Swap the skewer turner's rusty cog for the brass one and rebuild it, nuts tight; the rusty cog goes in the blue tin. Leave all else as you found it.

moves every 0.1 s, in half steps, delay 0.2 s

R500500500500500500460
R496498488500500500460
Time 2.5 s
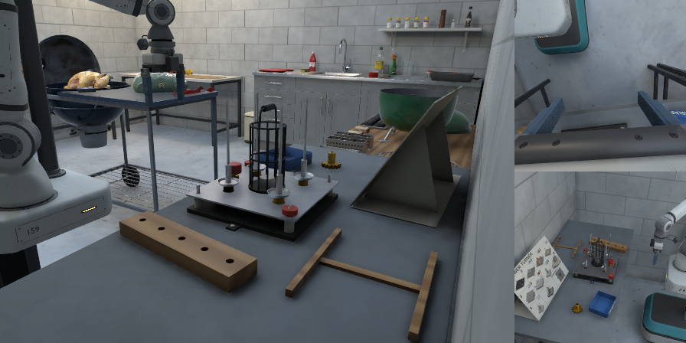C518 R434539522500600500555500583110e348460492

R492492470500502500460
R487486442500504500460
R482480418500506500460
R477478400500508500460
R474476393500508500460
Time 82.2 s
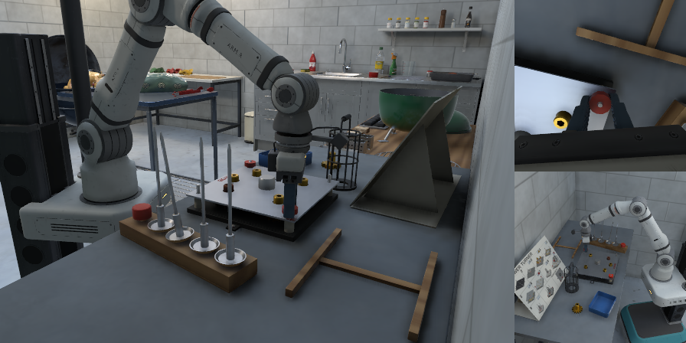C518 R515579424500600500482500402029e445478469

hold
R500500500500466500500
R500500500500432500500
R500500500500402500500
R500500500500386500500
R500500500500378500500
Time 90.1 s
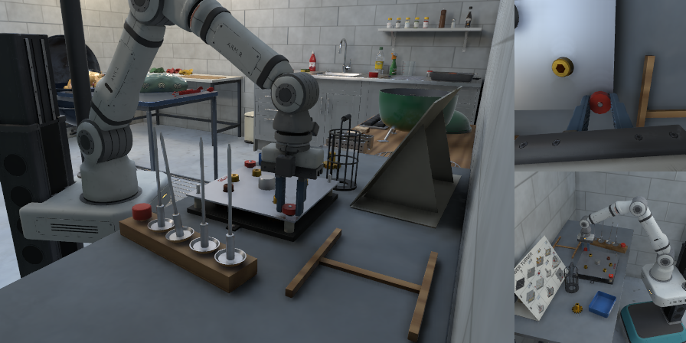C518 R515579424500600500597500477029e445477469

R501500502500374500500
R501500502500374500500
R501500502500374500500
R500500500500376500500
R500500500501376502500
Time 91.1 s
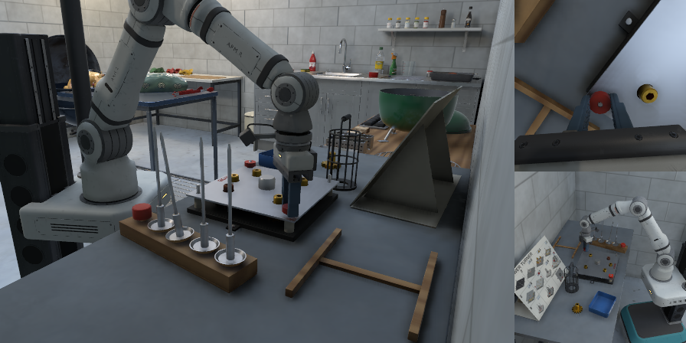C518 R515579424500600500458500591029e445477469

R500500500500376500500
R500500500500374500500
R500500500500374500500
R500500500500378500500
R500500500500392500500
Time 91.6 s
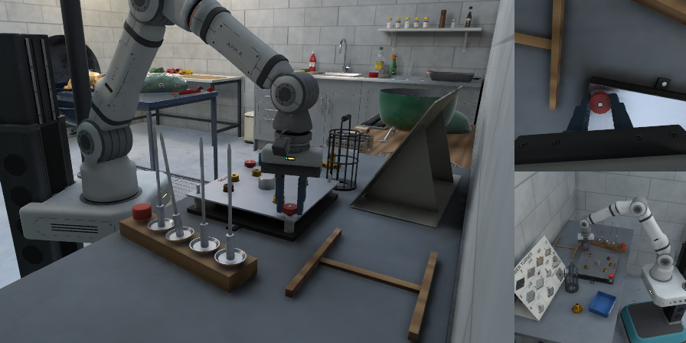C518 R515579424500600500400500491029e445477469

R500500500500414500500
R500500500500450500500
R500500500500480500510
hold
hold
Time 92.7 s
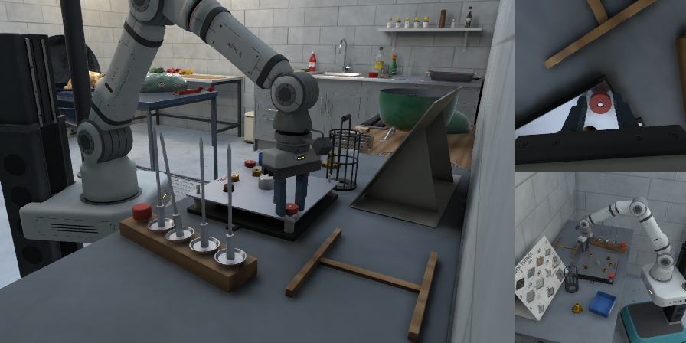C518 R515579424500600500414500449039e445477469

R500500500500614500500
R500500500500622500500
R500500500500624500500
R500500500500626500500
R500500500500626500500
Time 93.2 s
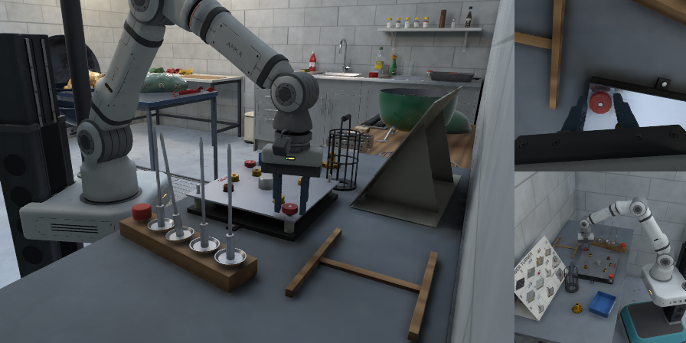C518 R515579424500600500411500545039e445477469

R500498500500624500500
R500498500501624502500
R500500500501626502500
R500502500500626500500
R500500500500624500500
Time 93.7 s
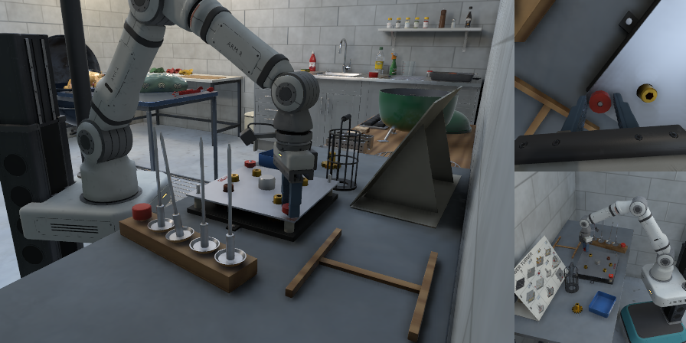C518 R515579424500600500502500600039e445478469

R498498501500624500500
R500500500500624500500
R500500500500626500500
R500500500500626500500
R500500500500624500500
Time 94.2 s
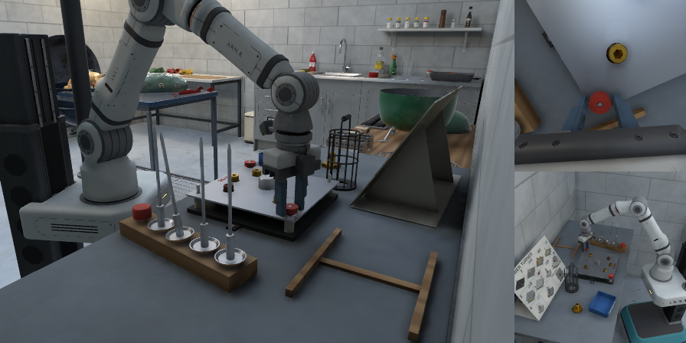C518 R515579424500600500591500543039e445477469

R500498500500624500500
R500498500500624500500
R500500500500626500500
R498500501500626500500
R498500501500624500500
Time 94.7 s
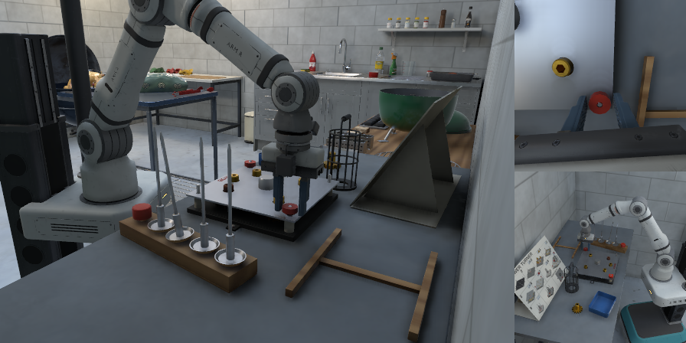C518 R515579424500600500578500437039e445477469

R500498500500622500500
R500500500500608500500
R500500500500586500500
R500500500500550500500
R500500500500520500461
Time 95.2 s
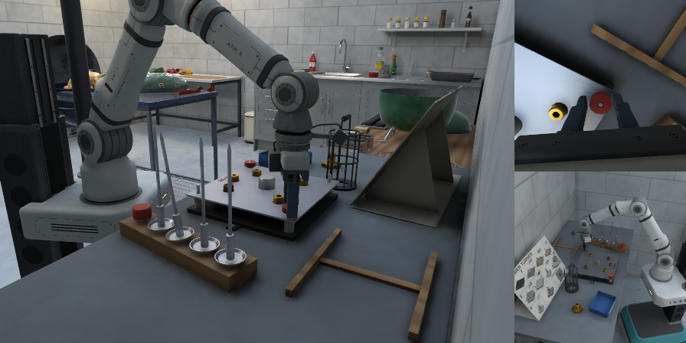C518 R515579424500600500490500400039e445477469

R500500500
hold
hold
hold
hold
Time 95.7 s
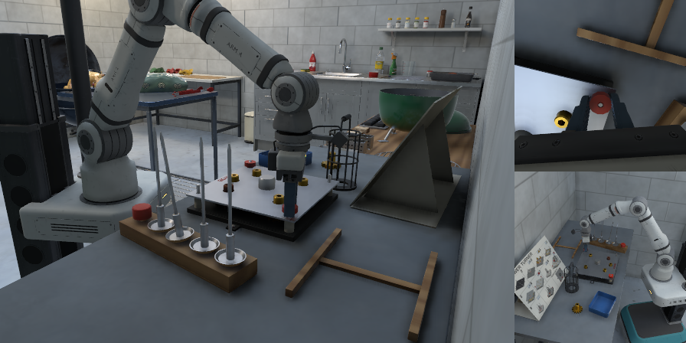C518 R515579424500600500482500402029e445477469

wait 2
R500500500500468500500
R500498500500434500500
R500498500500404500500
R500498500500388500500
R500498500500380500500
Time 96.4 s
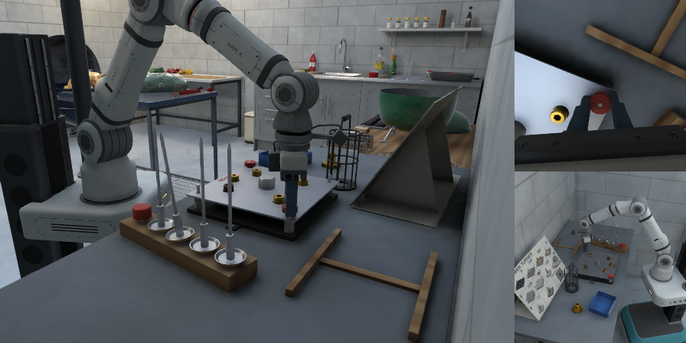C518 R515579424500600500512500401029e445477469

R500498500500378500500
R500498500500378500500
R500498500500378500500
R500498500500378500500
R500498500500378500500
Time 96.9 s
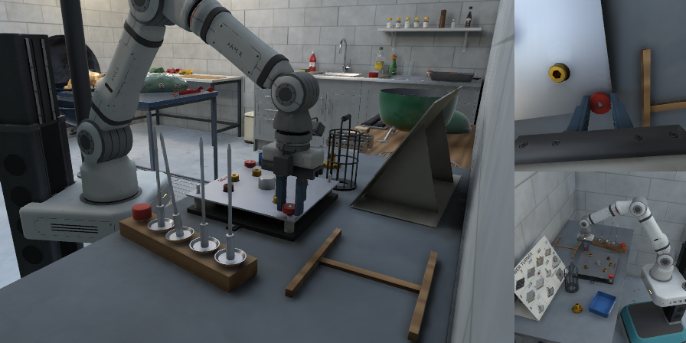C518 R515579424500600500596500473029e445477469

R500498500500378500500
R500498500500378500500
R500498500500378500500
R502498499500378500500
R502498499500378500500
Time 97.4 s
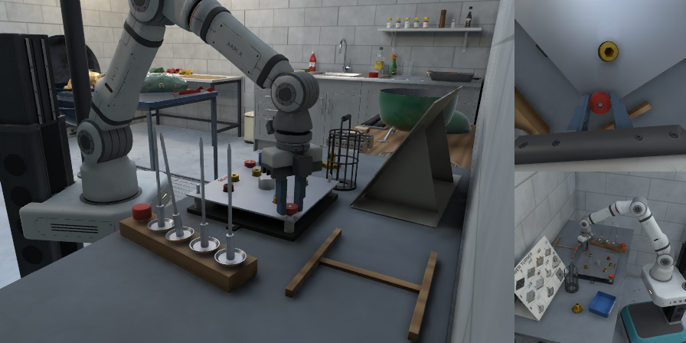C518 R515579424500600500576500565029e445477469

R503498500500378500500
R503498500500378500500
R501498502500378500500
R501498502500378500500
R501498502500378500500
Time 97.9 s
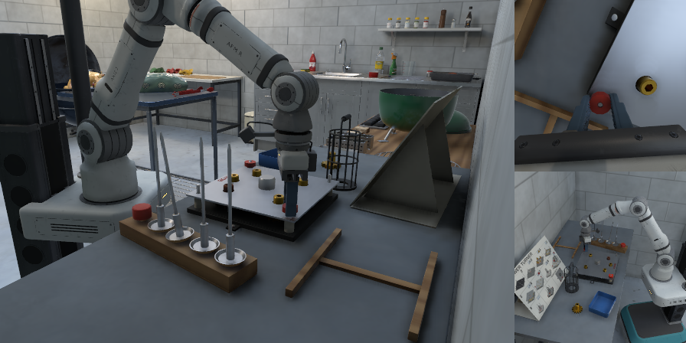C518 R515579424500600500477500597029e445477469

R501498502500378500500
R501498502500378500500
R501498502500378500500
R501498502500380500500
R501496502500394500500
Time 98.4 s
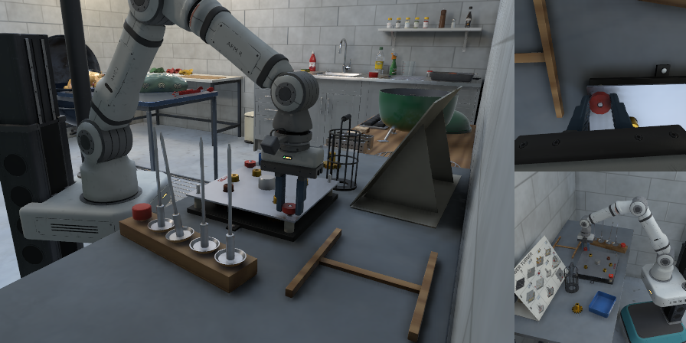C518 R515578424500600500403500525029e445477469

R500494500500416500500
R500496500501450502500
hold
hold
hold
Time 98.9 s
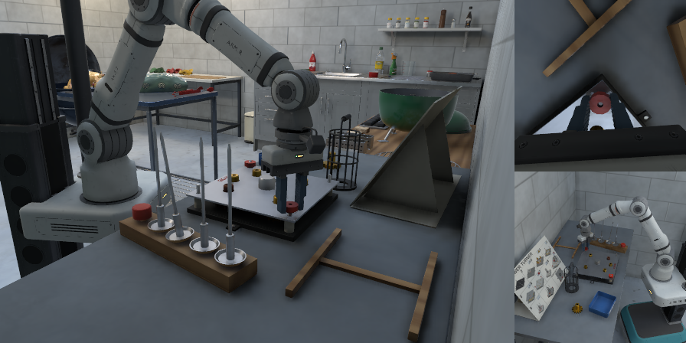C518 R515578424499600500411499454029e445477469

R498484501
R501468502502504499500
R510458508499528498500
R523462516500556500500
R542478525500576500500
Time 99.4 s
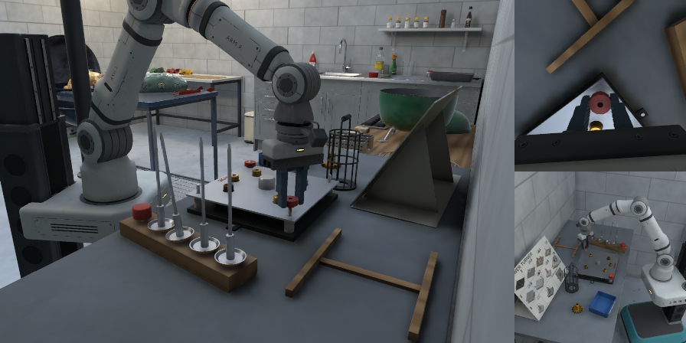C518 R516572425500600500406500466029e444476471

R556496534500586500500
R567506541500592500500
R573510544500592500500
R575514545500592500500
R574516546500592500500
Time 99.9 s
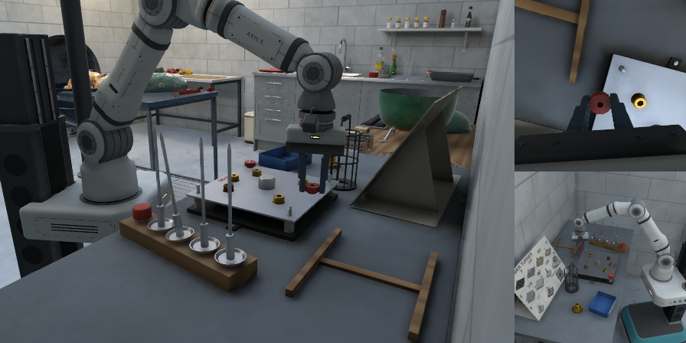C518 R530571433500600500406500535029e452481473

R565526540500592500500
R553538534500592500500
R538554522499594498500
R525562514499590498500
R512558506502576499500
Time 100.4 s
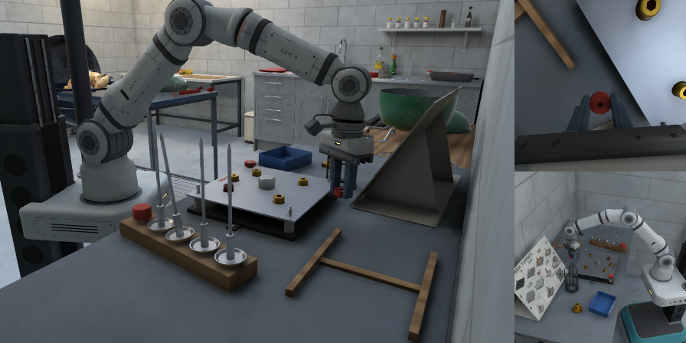C518 R546581443499600499470500595029e464490475

R505548504502558499500
R501534502500532500500
R500520500
R500510500500502500500
hold
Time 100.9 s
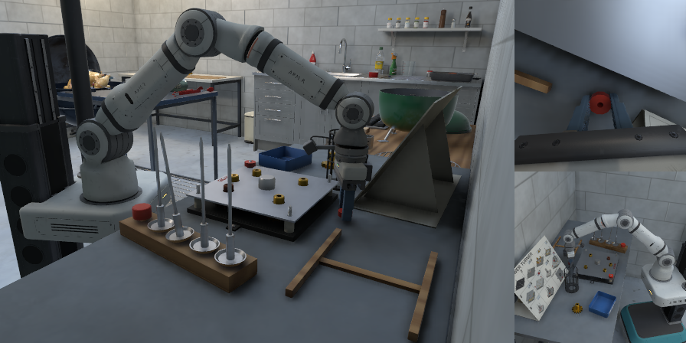C518 R547591444500600500504500600029e468494474

hold
hold
R497498500500500500512
hold
R500500500
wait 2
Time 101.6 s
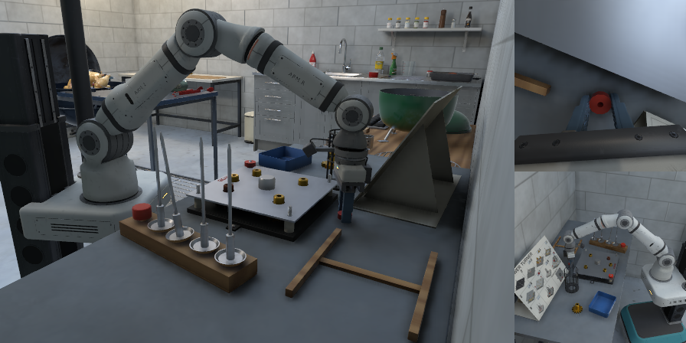C518 R547591444500600500505500600039e468494474

hold
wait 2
R500478500
R497456502500502500500
R490430510500520500500
R477418523500542500500
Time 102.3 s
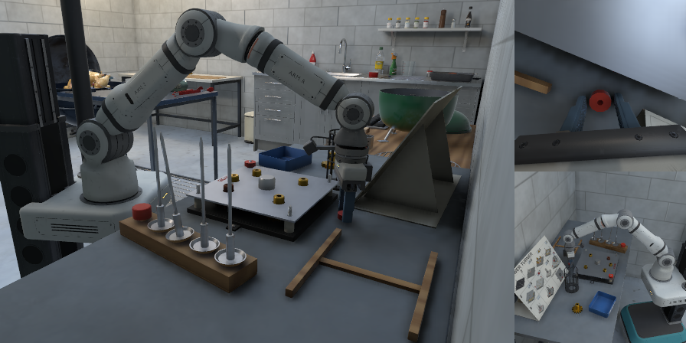C518 R547586444500600500507500600041e467493474

R457420547500558500500
R436432569500566500500
R423450586500568500500
R418466592500568500500
R416478593501568502500
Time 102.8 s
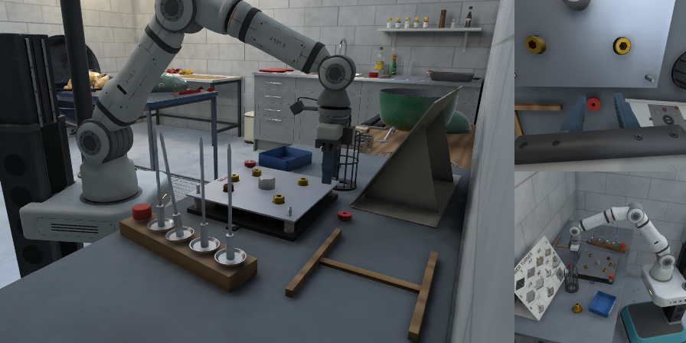C518 R533568460500600500557500582041e452477483

R413484592501568502500
R413490592501568502500
R413494595500566500500
R413498595501566502500
R416502593501566502500
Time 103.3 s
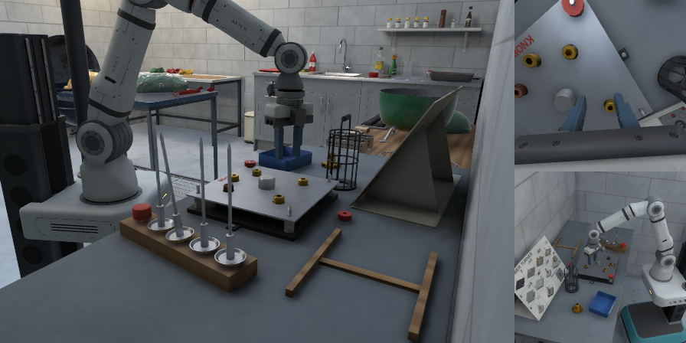C518 R513565482500600500592500540041e430465495

R425510584501560502500
R436518572500552500500
R457524547501538502500
R478524525501524502500
R492518510501512502500
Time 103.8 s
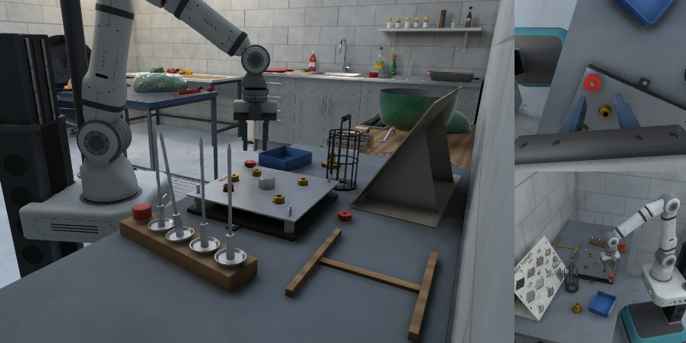C518 R495568501500600499600500493041e416461501

R496508505500506500500
hold
hold
hold
R500518500
R500536500
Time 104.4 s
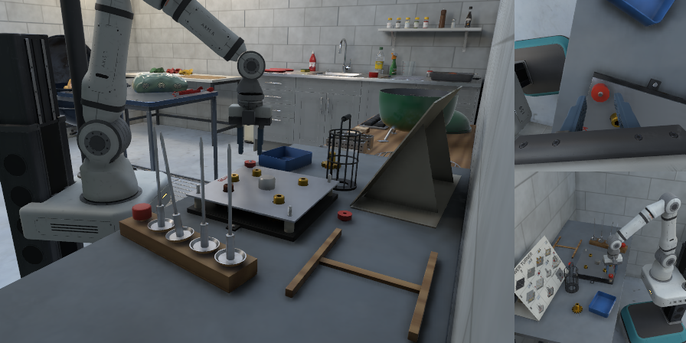C518 R494571503500600500599500486041e416461501

R500546500
R500538500
R500522500
R500508500
hold
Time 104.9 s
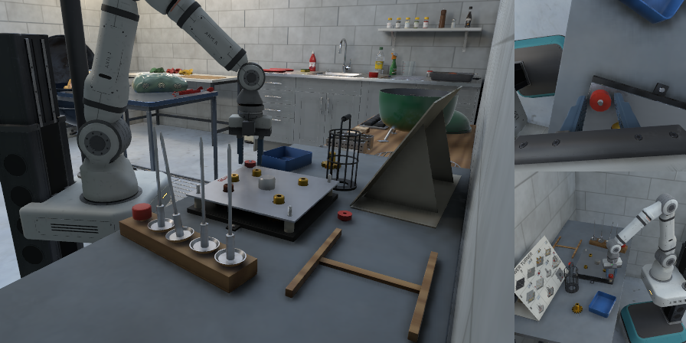C518 R494579503500600500599500486041e422462501

R500500500500500500460
hold
hold
R500498500
hold
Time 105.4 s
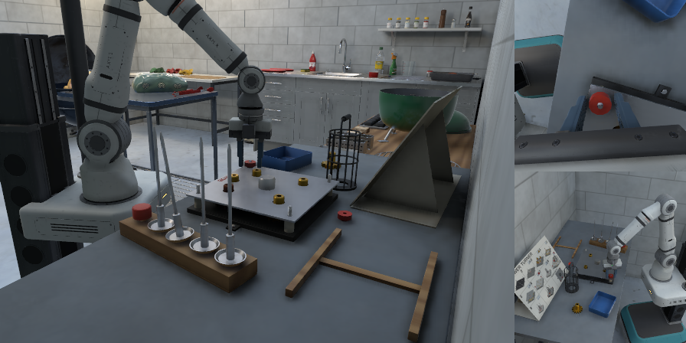C518 R494580503500600500599500486030e422462501

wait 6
R502496499
hold
hold
R502496499500468500500
R502496499502434499500
R502496499502404499500
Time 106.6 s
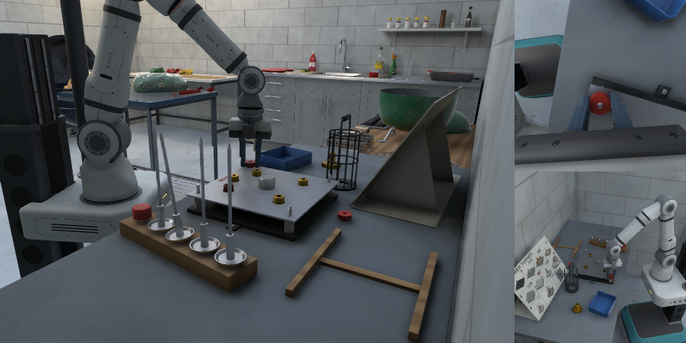C518 R494580503500600500600500494029e422462501

R502496499502388499500
R502496499500380500500
R502496499500378500500
R502496499502376499500
R503496500502376499500
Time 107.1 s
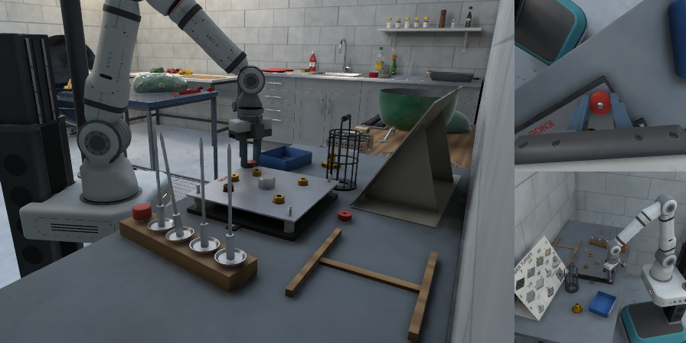C518 R494580503500600500570501571029e422462501

R503496500500378500500
R503496500501378502500
R503496500501376502500
R503496500501376502500
R503496500502378499500
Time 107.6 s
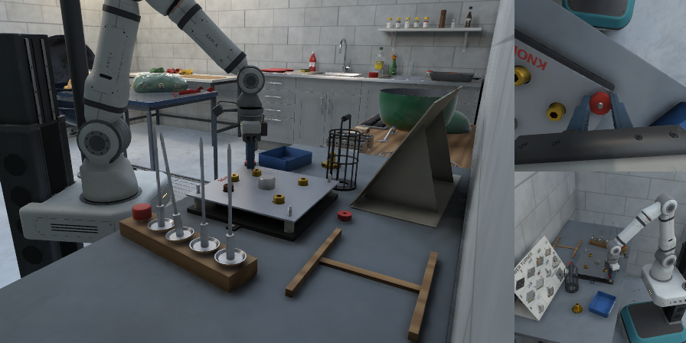C518 R494580503500600500470500595029e422462501

R501496502502378499500
R501496502501376502500
R501496502501376502500
R501496502501378502500
R501496502501378502500
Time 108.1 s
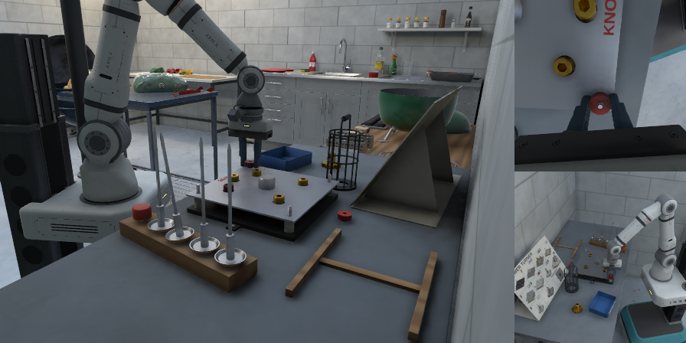C518 R494580503500600499400500506029e421462501

R501496502501378502500
R501496502501380502500
R501496502501394502500
R501496502501414502500
R501496502501450502500
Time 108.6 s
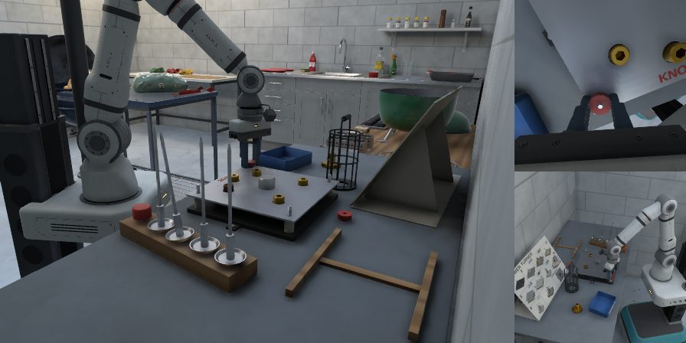C518 R494580503500600500444500417029e421462501

R500496500501480502510
hold
hold
hold
hold
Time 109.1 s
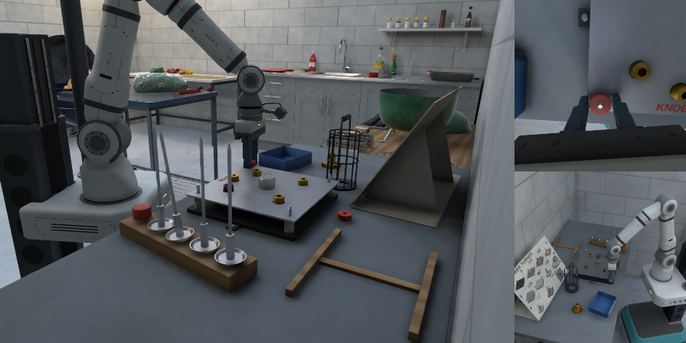C518 R494579503500600500464500407039e421462501

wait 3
R498500501
hold
hold
R500500500
hold
